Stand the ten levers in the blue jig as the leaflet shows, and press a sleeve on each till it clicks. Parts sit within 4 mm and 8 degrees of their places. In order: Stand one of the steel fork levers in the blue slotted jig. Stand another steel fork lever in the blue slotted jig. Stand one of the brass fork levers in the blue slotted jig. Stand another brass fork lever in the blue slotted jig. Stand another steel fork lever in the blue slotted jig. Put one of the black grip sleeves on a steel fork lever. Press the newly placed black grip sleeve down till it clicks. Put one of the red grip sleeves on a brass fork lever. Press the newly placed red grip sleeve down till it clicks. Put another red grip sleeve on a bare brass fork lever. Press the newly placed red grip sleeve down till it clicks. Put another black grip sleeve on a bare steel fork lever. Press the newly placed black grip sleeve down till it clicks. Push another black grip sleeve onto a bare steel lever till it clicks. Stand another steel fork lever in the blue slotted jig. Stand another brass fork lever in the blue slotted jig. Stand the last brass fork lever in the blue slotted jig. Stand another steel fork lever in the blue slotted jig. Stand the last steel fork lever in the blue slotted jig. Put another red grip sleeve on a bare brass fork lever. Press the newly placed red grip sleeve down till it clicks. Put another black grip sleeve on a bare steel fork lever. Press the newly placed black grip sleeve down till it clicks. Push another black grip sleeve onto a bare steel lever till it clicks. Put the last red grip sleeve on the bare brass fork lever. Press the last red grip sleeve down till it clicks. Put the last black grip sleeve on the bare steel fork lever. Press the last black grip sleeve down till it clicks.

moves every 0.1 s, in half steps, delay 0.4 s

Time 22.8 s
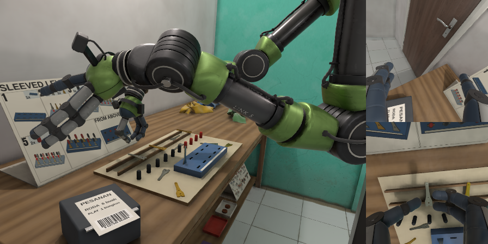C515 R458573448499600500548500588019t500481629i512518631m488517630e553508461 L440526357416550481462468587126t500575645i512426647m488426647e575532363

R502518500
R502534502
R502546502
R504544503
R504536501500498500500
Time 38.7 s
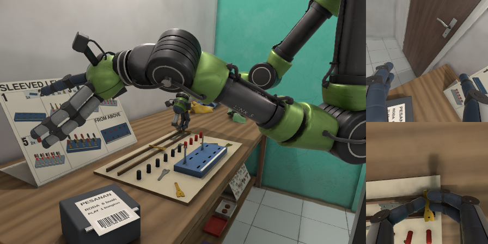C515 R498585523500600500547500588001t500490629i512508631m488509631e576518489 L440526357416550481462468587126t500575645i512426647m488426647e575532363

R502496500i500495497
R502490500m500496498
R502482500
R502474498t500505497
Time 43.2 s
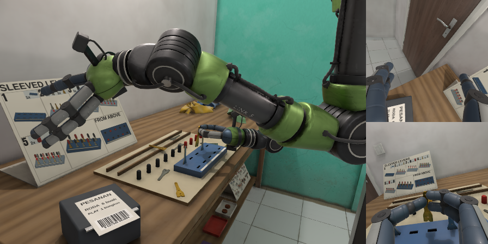C515 R514563454409499541540516590000t500491629i512507631m488508630e646528467 L440526357416550481462468587126t500575645i512426647m488426647e575532363

R502502500
hold
hold
R502504498500502498500
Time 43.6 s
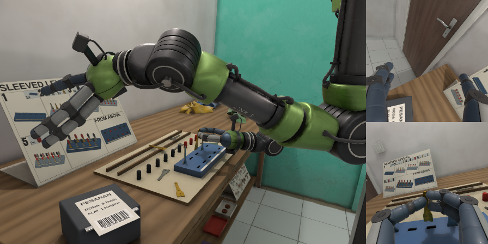C515 R513566454409499541540516590000t500491629i512507631m488508630e645528466 L440526357416550481462468587126t500575645i512426647m488426647e575532363

R504510499499504496500
R504514499
R504514499
R500512500
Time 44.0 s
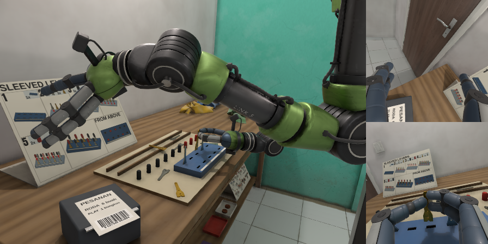C515 R513566454409499541540515590000t500491629i512508631m488508631e645528466 L440526357416550481462468587126t500575645i512426647m488426647e575532363

R500510502
R499506504
R501504504502500498500
R500504500507500495500
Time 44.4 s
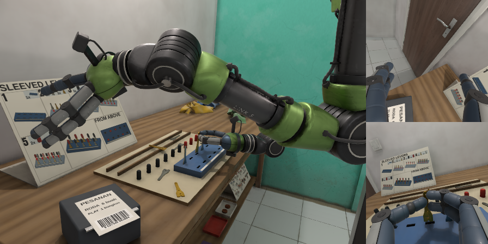C515 R514569454409501542542515589000t500491629i512508631m488508631e644528467 L440526357416550481462468587126t500575645i512426647m488426647e575532363

R499506494514500492500
R498508489518500491500
R496510489520500489500
R497512491
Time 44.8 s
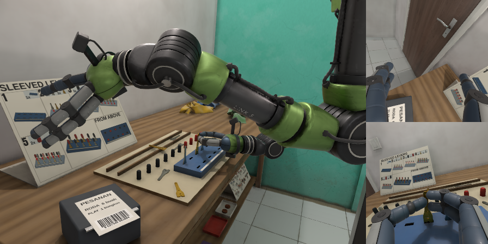C515 R514570455409501542542514589000t500491629i512508631m488508630e644529466 L440526357416550481462468587126t500575645i512426647m488426647e575532363

R499512494509500494500
R501512496
R500508498
hold
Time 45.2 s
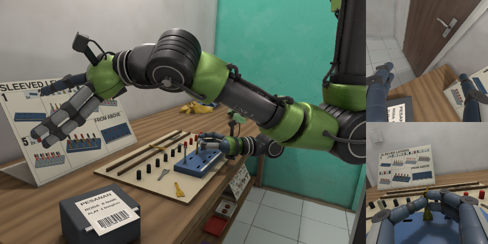C515 R513571453410502543543503590000t500491629i512508631m488508631e643529467 L440526357416550481462468587126t500575645i512426647m488426647e575532363

R502502500
R502502500
hold
hold
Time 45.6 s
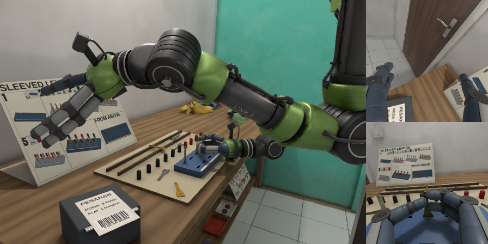C515 R513573453410503543543500590000t500492629i512508631m488508631e642529467 L440526357416550481462468587126t500575645i512426647m488426647e575532363

Rt500503499i500497499m500499500
Rt500499500i500499500m500499500
Rt500498500i500502500m500502500
Rt500497500i500503500m500503500
Rt500494500i500508500m500507500
Rt500492501i500509500m500508500
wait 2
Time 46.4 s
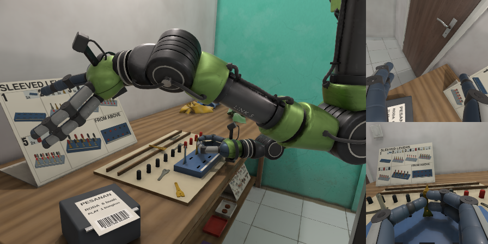C515 R513574453410503543543500590000t500491629i512508631m488508631e642529467 L440526357416550481462468587126t500575645i512426647m488426647e575532363

Ri500501499
Rt500499500
R507492497500498502500
R518482491499496504500
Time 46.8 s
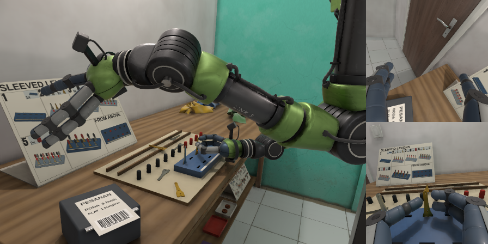C515 R513574453410503543543500590016t500483629i512516631m488516631e642529467 L440526357416550481462468587126t500575645i512426647m488426647e575532363

R527472487498494502500
R527466487496494499500
R518460491494496497500
R505456497491498494500
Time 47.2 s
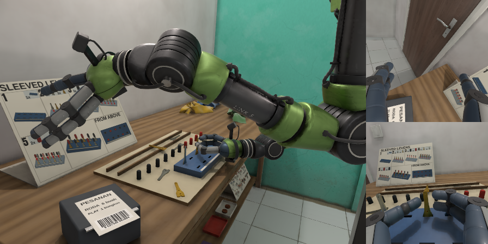C515 R513573453410503543543500590019t500482630i512517630m488518631e642529467 L440526357416550481462468587126t500575645i512426647m488426647e575532363

R487452504486502489500
R465444514479506482500
R447442523472510473500
R431448532468512464500
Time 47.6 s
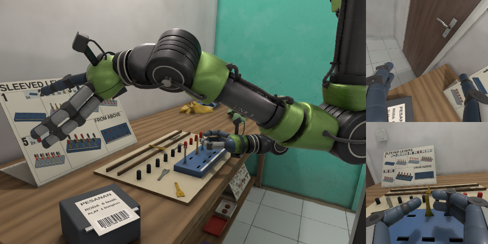C515 R516568451408503540540502592019t500481630i512517630m488518631e647527469 L440526357416550481462468587126t500575645i512426647m488426647e575532363

R422458537465512457500
R418470538463508455500
R418480538464504451500
R420488538467502449500
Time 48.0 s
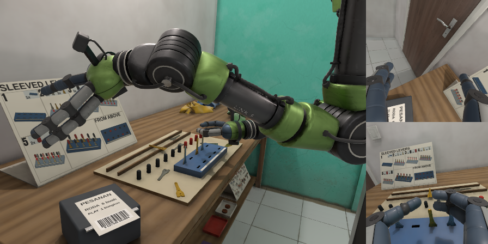C515 R512560452410516541543508590019t500481630i512517630m488518631e649527468 L440526357416550481462468587126t500575645i512426647m488426647e575532363

R424496537467500445500
R427504535470496442500
R428514536471494438500
R431524534471490434500
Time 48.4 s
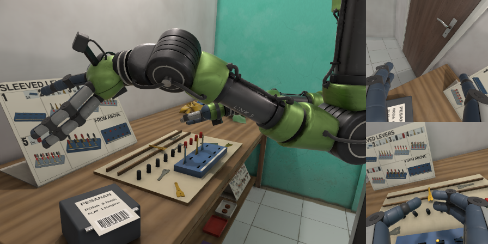C515 R499556459421546540551514585019t500481630i512517630m488518631e638531461 L440526357416550481462468587126t500575645i512426647m488426647e575532363

R435532533472488432500
R442542530472486430500
R453546526474488432500
R464546520478488439500
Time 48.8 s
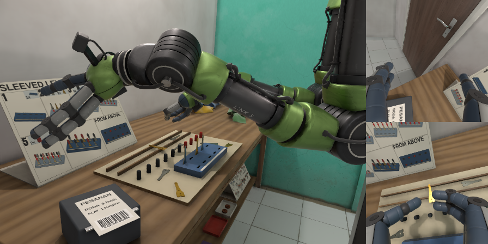C515 R486557464440575528554512584019t500481630i512517630m488518631e614533459 L440526357416550481462468587126t500575645i512426647m488426647e575532363

R477540514483490450500
R486536508486492463500
R495530503489496474500
R500526502493498482500
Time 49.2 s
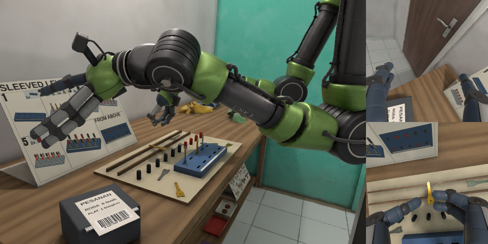C515 R476565469472595511551505586019t500481630i512517630m488518631e585527464 L440526357416550481462468587126t500575645i512426647m488426647e575532363

R502520502
hold
hold
hold
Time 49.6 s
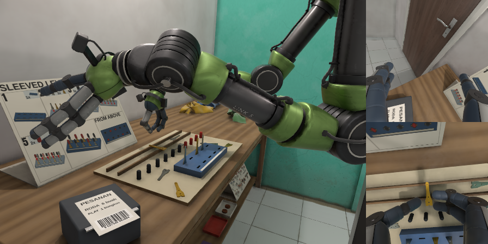C515 R473572470496600502548501588019t500481630i512517630m488518631e569519468 L440526357416550481462468587126t500575645i512426647m488426647e575532363

hold
R502516500
R502534500
R502546500
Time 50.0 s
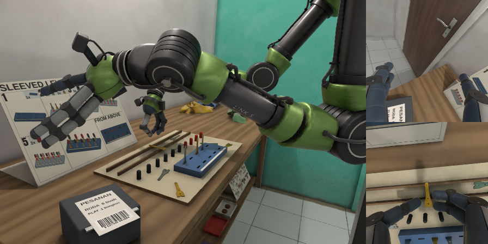C515 R473575471500600500547500588019t500481630i512517630m488518631e566518469 L440526357416550481462468587126t500575645i512426647m488426647e575532363

R502544500
R502538500
R502528500
R502520500
R502512500
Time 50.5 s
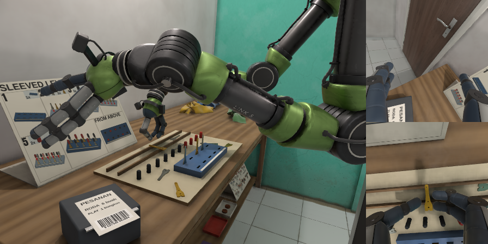C515 R473579471500600500547500588019t500481630i512517630m488518631e566517469 L440526357416550481462468587126t500575645i512426647m488426647e575532363

hold
hold
hold
Rt500504500i500496500m500495500
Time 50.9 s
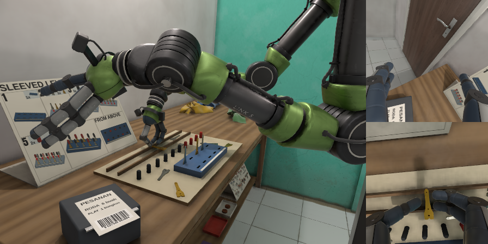C515 R473585471500600500547500588019t500481630i512517630m488518631e566517469 L440526357416550481462468587126t500575645i512426647m488426647e575532363

Rt500505500i500495500
Rt500505500i500495500m500495500
Rt500505500i500495500m500495500
Rt500505500i500495500m500495500
Rt500505500i500495500m500495500
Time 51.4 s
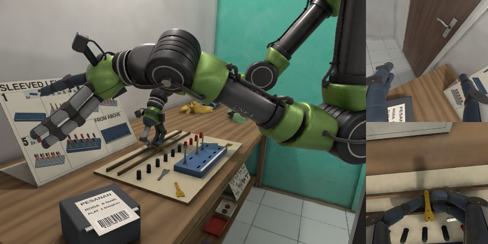C515 R473586471500600500547500588017t500482630i512516630m488517631e566517469 L440526357416550481462468587126t500575645i512426647m488426647e575532363

Rt500505500i500495500m500494500
Rt500501500i500499500m500499500
Rt500502498i500499498m500498498
Rt500503497i500497497m500497497
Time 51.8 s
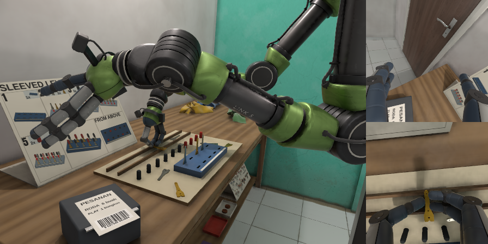C515 R473586471500600500547500588004t500489630i512510631m488510631e566517469 L440526357416550481462468587126t500575645i512426647m488426647e575532363

hold
R502492498t500505497i500496498m500495497
R502486498
R502476500
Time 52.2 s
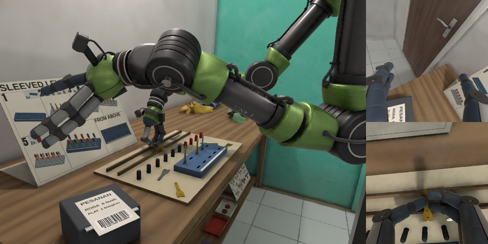C515 R473585471500600500547500588000t500492629i512508631m488508632e566517469 L440526357416550481462468587126t500575645i512426647m488426647e575532363

R502472500
R502464500
R502462500
R502462500
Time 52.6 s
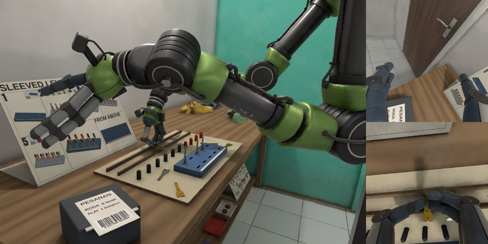C515 R473585471500600500547500588000t500492629i512508630m488508631e566517469 L440526357416550481462468587126t500575645i512426647m488426647e575532363

R504468501
R502478500
hold
hold
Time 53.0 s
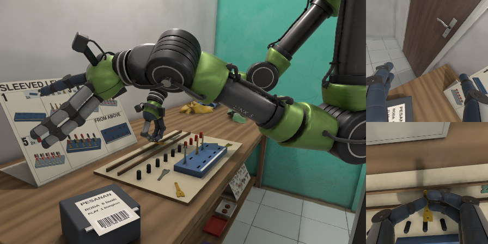C515 R473580471500600500547500588000t500492629i512508630m488508631e566517469 L440526357416550481462468587126t500575645i512426647m488426647e575532363

hold
hold
R504486499501500506500
R506472499503502515500
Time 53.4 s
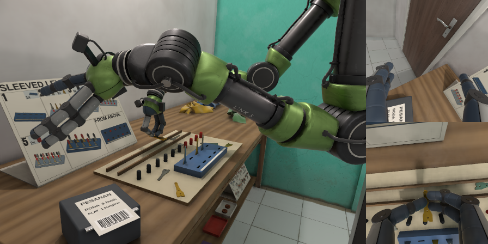C515 R473576471500600500547500588000t500492629i512508630m488508631e566518469 L440526357416550481462468587126t500575645i512426647m488426647e575532363

R511458496507504530500
R513448494509506542500
R522438490512508557500
R527430485514510568500
R535426478517512574500
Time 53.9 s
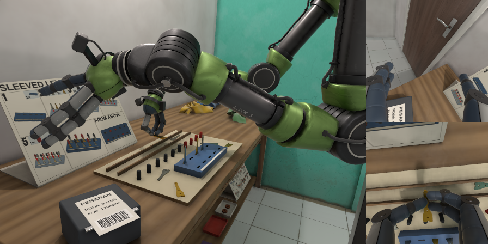C515 R473574471497600501548501588000t500492629i512508630m488508631e568519469 L440526357416550481462468587126t500575645i512426647m488426647e575532363

R539424475520512579500
R546430470521512577500
R551438467521514575500
R558450462520514569500
